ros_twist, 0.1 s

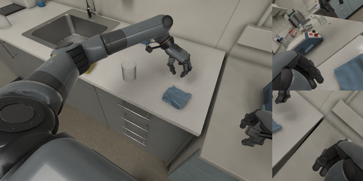R 421 -171 139, 0 0 -100, 100 4 0, 36, tips 17 20 123, 26 73 125, 6 73 124, -13 41 67. L 624 104 87, 0 -20 -98, -1 98 -20, 22, tips 17 -27 123, 25 -66 124, 6 -66 124, -13 -40 67. Camera 115 38 555, 53 31 -79, 50 -87 0

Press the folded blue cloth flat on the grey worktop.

right_twist: {linear: {x: 0.000, y: 0.000, z: 0.000}, angular: {x: 0.00, y: 0.00, z: 0.00}}
right_gripper: {position: 0.037}
right_thumb: {thumb_x: 0.000, thumb_y: 0.000, thumb_z: 0.000}
right_index: {index_x: 0.000, index_y: 0.000, index_z: 0.000}
right_middle: {middle_x: 0.000, middle_y: 0.000, middle_z: 0.000}
right_ring: {ring_x: 0.000, ring_y: 0.000, ring_z: 0.000}
left_twist: {linear: {x: 0.056, y: 0.112, z: -0.029}, angular: {x: -0.63, y: 0.04, z: -0.05}}
left_gripper: {position: 0.023}
left_thumb: {thumb_x: 0.000, thumb_y: 0.000, thumb_z: 0.000}
left_index: {index_x: 0.000, index_y: 0.000, index_z: 0.000}
left_middle: {middle_x: 0.000, middle_y: 0.000, middle_z: 0.000}
left_ring: {ring_x: 0.000, ring_y: 0.000, ring_z: 0.000}
